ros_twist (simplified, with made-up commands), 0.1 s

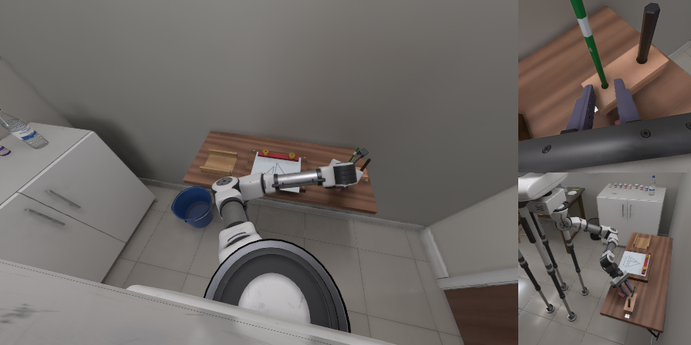R 753 -254 67, 68 -34 -65, -44 -90 0, 26. Base. Camera 244 14 626, 60 11 -79, 18 -98 0

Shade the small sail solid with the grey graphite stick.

twist: {linear: {x: -0.060, y: -0.070, z: -0.004}, angular: {x: 0.00, y: -0.01, z: 0.37}}
gripper: {position: 0.026}
cmd_vel: {linear: {x: 0.000, y: 0.000}, angular: {z: 0.00}}
